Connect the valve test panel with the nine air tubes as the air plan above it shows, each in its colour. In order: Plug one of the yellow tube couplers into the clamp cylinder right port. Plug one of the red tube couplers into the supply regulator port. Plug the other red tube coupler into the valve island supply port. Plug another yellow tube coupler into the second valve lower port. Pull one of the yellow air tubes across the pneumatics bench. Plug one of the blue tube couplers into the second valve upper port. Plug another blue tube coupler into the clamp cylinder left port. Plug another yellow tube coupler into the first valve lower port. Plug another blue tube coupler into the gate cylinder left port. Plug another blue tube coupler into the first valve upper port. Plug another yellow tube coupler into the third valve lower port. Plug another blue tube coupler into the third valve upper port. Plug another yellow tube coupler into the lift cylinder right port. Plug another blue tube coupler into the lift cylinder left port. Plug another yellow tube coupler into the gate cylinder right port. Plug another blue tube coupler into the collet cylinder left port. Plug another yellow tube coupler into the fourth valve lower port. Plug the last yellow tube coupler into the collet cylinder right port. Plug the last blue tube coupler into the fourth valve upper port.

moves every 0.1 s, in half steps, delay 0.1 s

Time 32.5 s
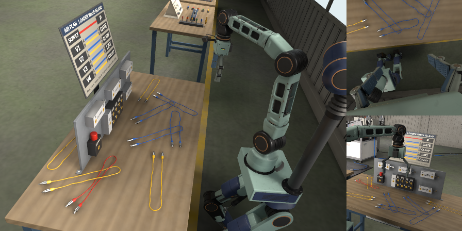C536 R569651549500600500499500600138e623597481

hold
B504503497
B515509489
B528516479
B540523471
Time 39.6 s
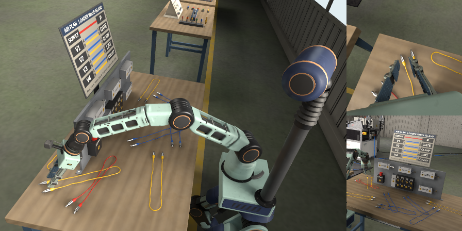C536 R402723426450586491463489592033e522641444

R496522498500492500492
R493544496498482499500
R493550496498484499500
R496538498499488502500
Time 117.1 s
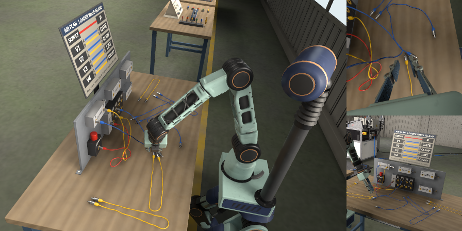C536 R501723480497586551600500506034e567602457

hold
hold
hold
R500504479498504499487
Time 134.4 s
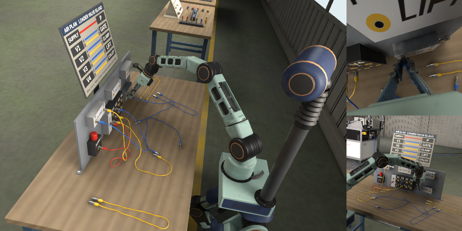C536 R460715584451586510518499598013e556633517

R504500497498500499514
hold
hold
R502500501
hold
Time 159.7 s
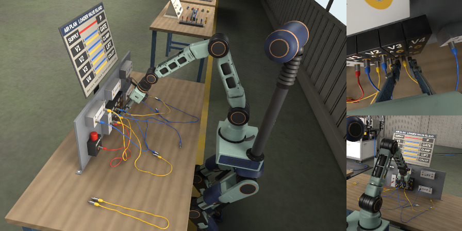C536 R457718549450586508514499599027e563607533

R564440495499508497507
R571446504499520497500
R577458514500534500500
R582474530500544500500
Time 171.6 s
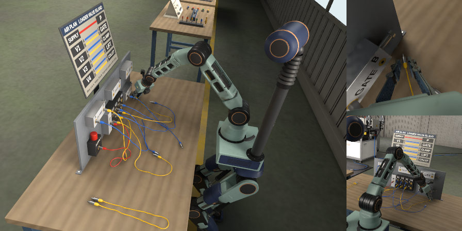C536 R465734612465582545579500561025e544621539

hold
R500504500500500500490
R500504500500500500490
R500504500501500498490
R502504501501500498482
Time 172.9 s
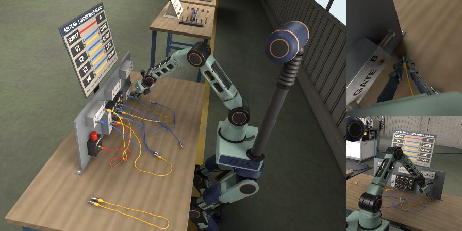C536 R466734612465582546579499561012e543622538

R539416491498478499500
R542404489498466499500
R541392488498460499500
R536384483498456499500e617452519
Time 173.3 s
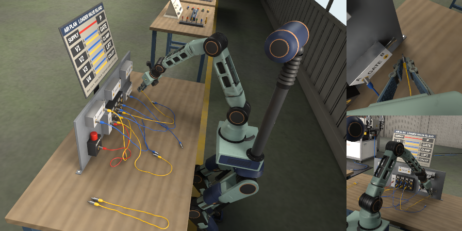C536 R474716610457582538567500575012e561610543

R533384481498454499500
R529382479498452499500
R523380483498452499500
R512384482498454499500
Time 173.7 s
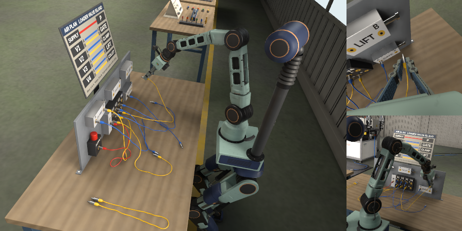C536 R482691606448582522538499593012e584601544

R484420487500464500500
R456458497499476502500
R444496504497488501500
R452516506
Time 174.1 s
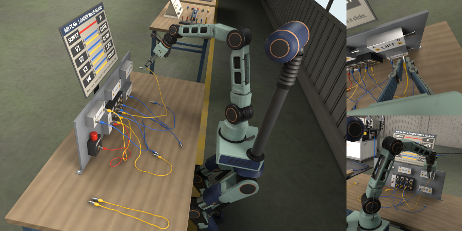C536 R477676605445583509516500599012e586601546

R471514503502498501500
R490504502
hold
hold
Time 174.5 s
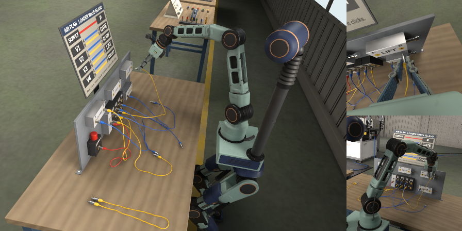C536 R472679605444583509515499599012e582603550

hold
hold
R491500504
R481500506
R479500505
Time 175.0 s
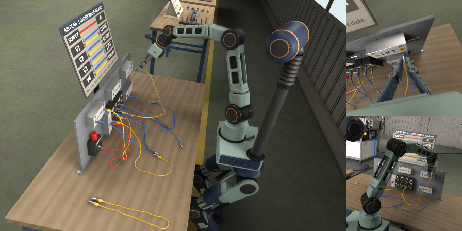C536 R470679606444583509515500599012e581604551

R485500503
R489498503501502503500
R489500503
R490500502
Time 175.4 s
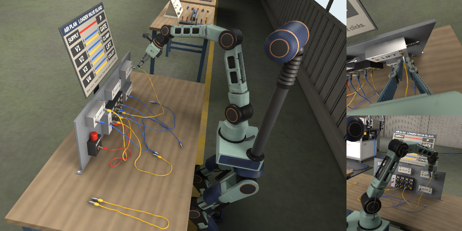C536 R467678606444582509515499599012e579605552

R492500502
hold
hold
R489498503
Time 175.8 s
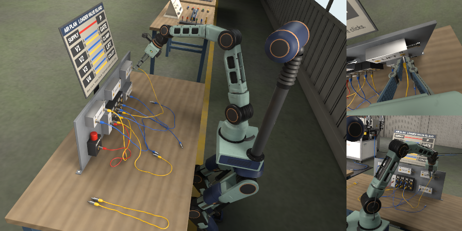C536 R466678606444582509515500599012e578605553

R480498503
R477498506
R477498506
R472498506
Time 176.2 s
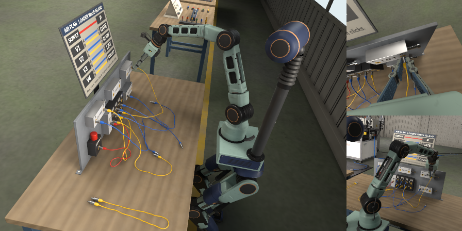C536 R465678607445583509515500599012e576606554

R472496506
R475496505
hold
hold
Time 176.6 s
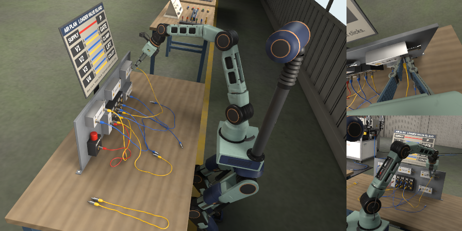C536 R463678607446584508515500599013e574608555

R485500503
R495502502
R500502500
R504502500
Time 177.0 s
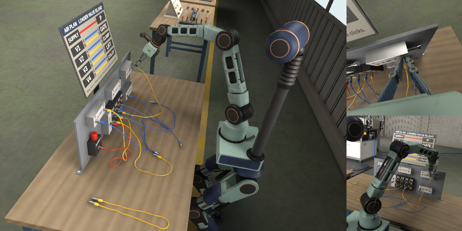C536 R464678607444583509515499599013e576607554

hold
R504500500
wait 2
R504500500499500497514
hold
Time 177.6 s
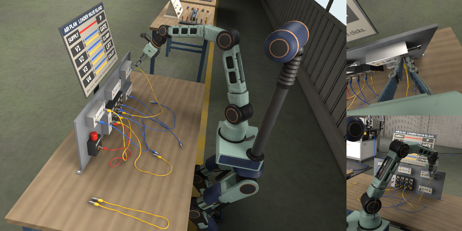C536 R464679607443582509515499599013e577606554

hold
hold
R511488497
R530468495
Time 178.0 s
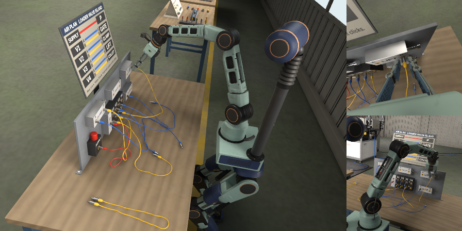C536 R465678607444583509515499599027e577606554

R552446492
R572436489500502500500
R587448485498506499507
R602476484497510496500
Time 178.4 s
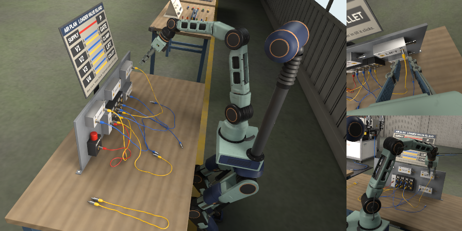C536 R477667605444582510517499599027e585602547

R592522488498514495500
R566574490498514495500
R539608496498514495500
R525622500498514495500
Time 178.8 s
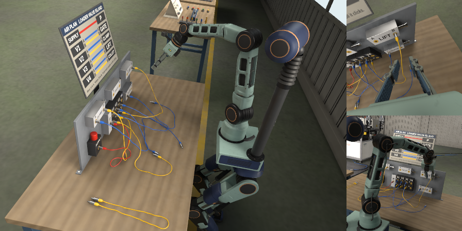C536 R494675602447584515526500596034e595598535

R517618498498512495500
R514620499498512495500
R514616499500514496500
R512612499499514497500
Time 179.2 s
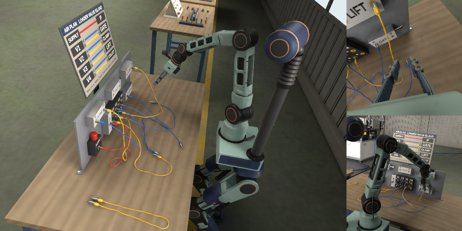C536 R498702602452586519536500593034e592599539

R510600498499510497500
R506584501499506497500
R503554499
R501524498
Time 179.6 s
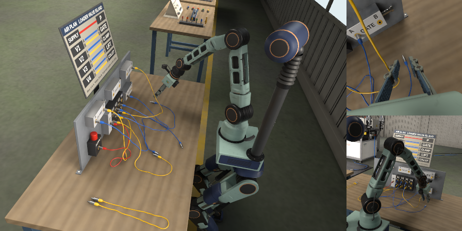C536 R500722602454586521542500591034e585602547

hold
hold
hold
R493522505500488500491
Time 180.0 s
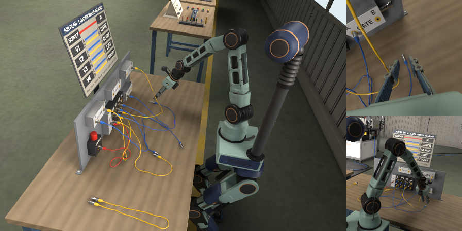C536 R500723602454586521542500591034e584603549

R486542509500476500500
R488544510500476500500
R494534503500482500500
R498528499500490500500
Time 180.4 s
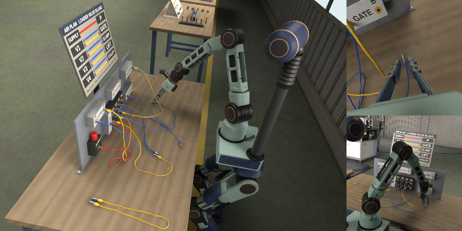C536 R497731603452587515528499596025e583606559

R500522500
R500514500
hold
R500504500500500500475
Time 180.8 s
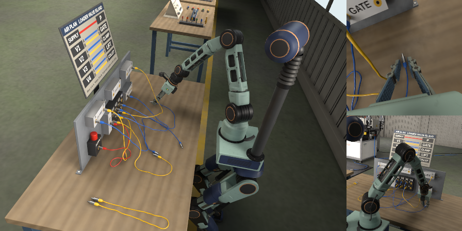C536 R497734603451586513525499597025e583609564

hold
hold
hold
hold
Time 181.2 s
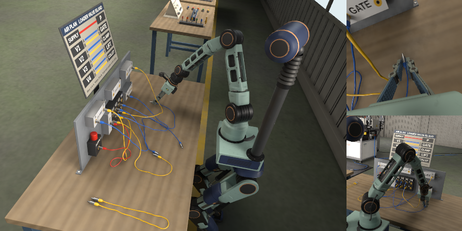C536 R497734603451586513525499597013e583609564

hold
hold
hold
R502470501
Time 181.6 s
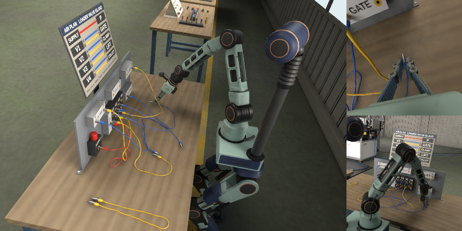C536 R497734603451586513525499597012e583609564

R500436500
R498402492501498498500
R493390483501496498500
R491380475498496499500
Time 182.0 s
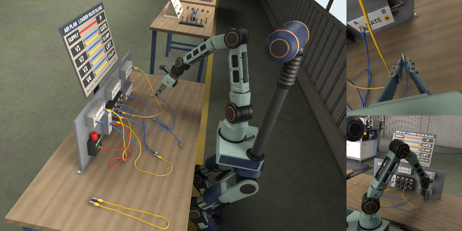C536 R497719602452587513524499597012e586604556

R488380467498494499500
R486380463
R483382459500496500500
R481382456498494499500
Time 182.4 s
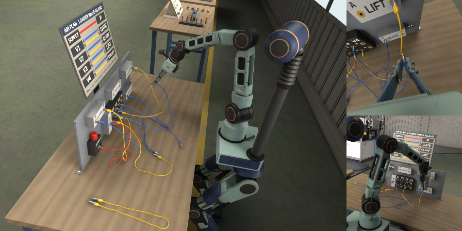C536 R494692595452587512521499598013e592599539

R474390455498494499500
R450420453500494500500
R424460455500494500500
R412502473
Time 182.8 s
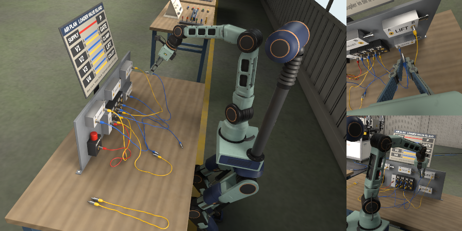C536 R486672585452587509517499599012e595597532

R417530494e451518562
R432536504499498502500
R452528509
R475514505
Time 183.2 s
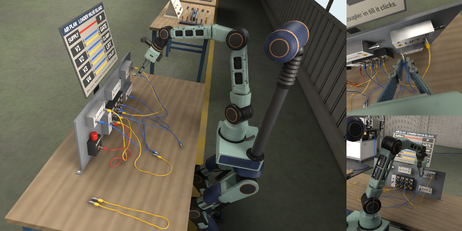C536 R470678583453588508515499599012e585601544

R492504502
hold
hold
R490500502499502502500
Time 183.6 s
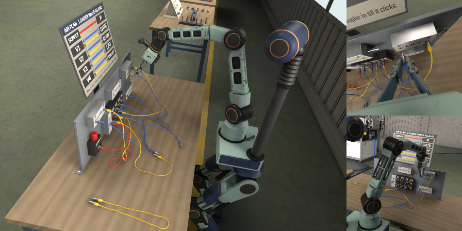C536 R468679583452587508515499599012e582602546

R481500501
R478500502500502500500
R484498500
R490500502
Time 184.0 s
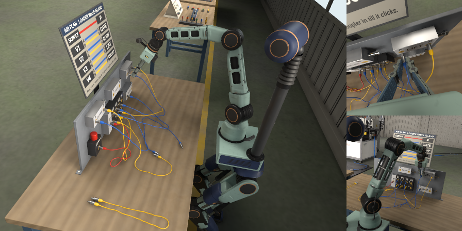C536 R464679584452587508517500599012e580603547

R490500502
R490500502
R492500502
hold
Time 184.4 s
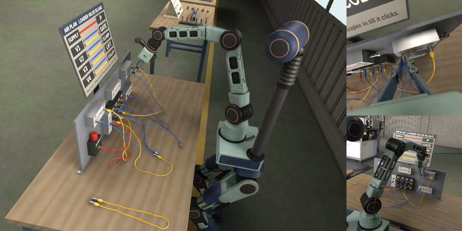C536 R463679584452587508517500599012e578604548

R495500502
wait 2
R487500502
R479498505
R475498505
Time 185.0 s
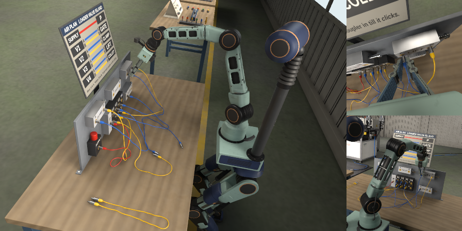C536 R462679584452588508516500599012e577604549

R475498505
R472498506
R475496505
R472496506
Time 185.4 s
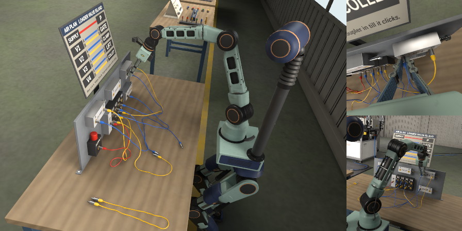C536 R460678584454588508517500599012e575606550

hold
hold
hold
R485500503
R495502502
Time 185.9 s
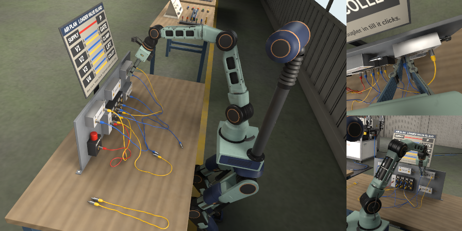C536 R460678584455589508517500599013e574606551

R500502500
R504502500
R504502500
hold
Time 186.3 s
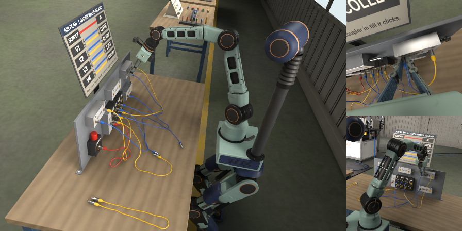C536 R460678584451587509517499599013e576605549

hold
R504502500500500500514
hold
hold
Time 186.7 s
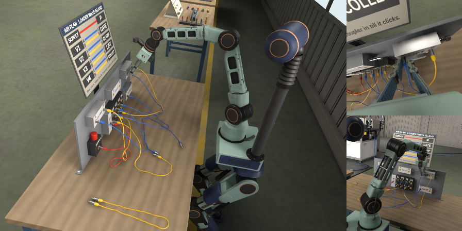C536 R460679584451587509517500599016e577605549

hold
hold
hold
R513488498
R532464495
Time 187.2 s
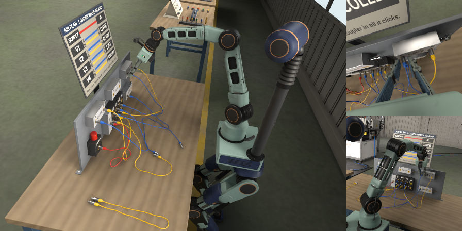C536 R461679584451587509517500599027e577605549

R555444482
R572438466498502499500
R564452466499504497500
R533476481
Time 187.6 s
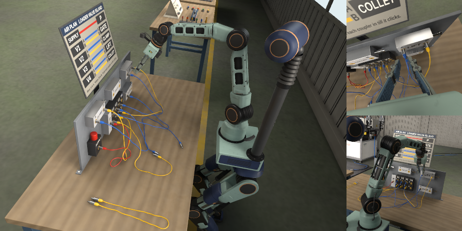C536 R471669581451587509517500599027e587600540

Re500498482
Re491500486
hold
Re496500486
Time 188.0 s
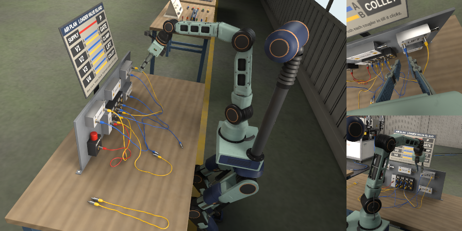C536 R476666579452587509519500598027e589598535

R503500504500500500500
Re495500488
hold
R498500499e495500488
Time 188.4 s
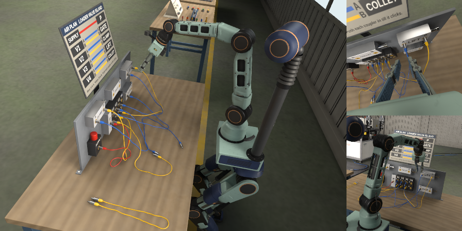C536 R476665579452587509518500598027e588598533

Re493500487
hold
Re496500491
hold
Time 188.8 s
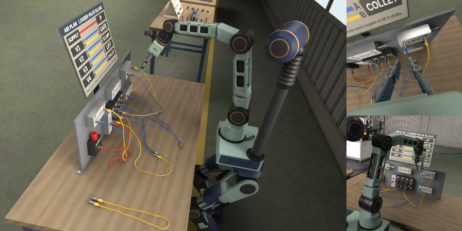C536 R475665578452587509518500598027e587598531

Re493500487
hold
R499500497500500500506e494502486
R523494478500504500500e530494486
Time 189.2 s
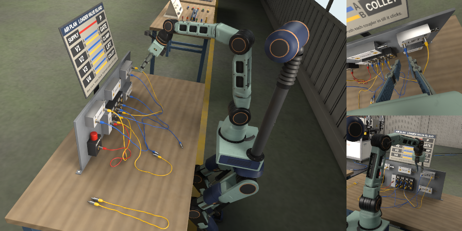C536 R475665578452587509518500598027e586598528

R555486436500506500500
R577486412500510500500
R576498400500512500500
R563516395500512500500e599504519
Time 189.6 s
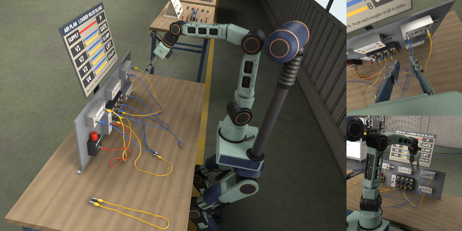C536 R485663567452587511522500597033e601597527

R554530391500510500500e575508517
R542544391499510497500e545508508
R532554393499510497500e523504499
R528562392498510499500e506500497
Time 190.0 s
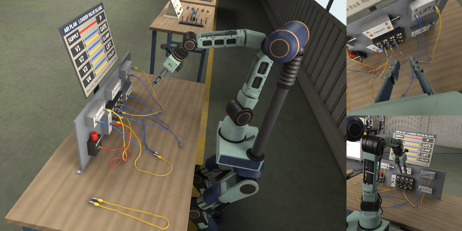C536 R497669544452586516531499595033e618598531

R524564395500510500500e491498500
R522566396498510499500e475496500
R521566398498510499500e463494494
R521566398498510499500e454494480
